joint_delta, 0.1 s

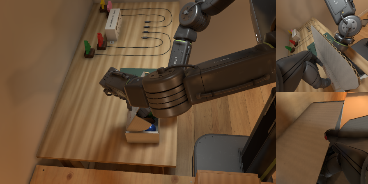R joints 46 4 -109 61 -19 -50 42, 517 30 58, 67 -41 -62, 45 89 -10, 11, tips 12 22 105, 13 56 106, 6 37 62, -8 34 55, -18 33 50. L joints 84 22 -122 71 121 -43 -51, 518 88 187, -12 25 -96, -6 96 26, 25, tips 12 -13 104, 12 -65 105, 5 -37 62, -8 -34 56, -18 -33 50. Torso joints 933. Base. Camera 344 646 983, 15 -61 -78, -99 -12 -10

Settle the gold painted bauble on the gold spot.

R500500500500500500500493t500506500i500494500m500500500r500500500l500500500 L500500500500500500500499t500500500i500500500m500500500r500500500l500500500 B500500500
